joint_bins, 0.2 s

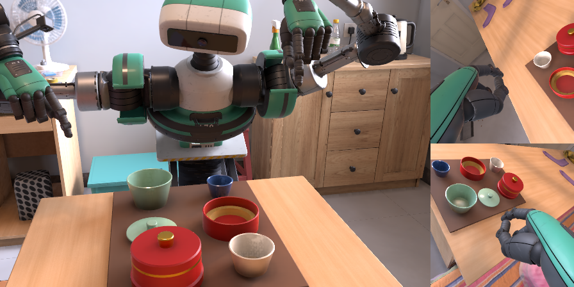R joints 99 88 -37 107 116 -93 -7, 473 -347 935, -13 8 -99, 80 60 -5, 0, tips 33 79 94, 29 110 121, 5 40 64, -10 37 58, -22 37 54. L joints 152 43 -78 101 92 -101 59, 538 123 1037, 0 0 -100, -100 0 0, 0, tips 33 -78 95, 29 -110 121, 5 -40 64, -10 -37 59, -22 -37 54. Torso joints 44. Base. Camera 1281 -131 1194, -92 13 -36, 14 99 0

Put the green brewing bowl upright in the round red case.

191 118 63 132 128 126 120 0 128 128 128 128 128 128 128 128 128 128 128 128 128 128 128 128 127 128 127 128 128 128 0 128 128 128 128 128 128 128 128 128 128 128 128 128 128 128 128 128 128 128
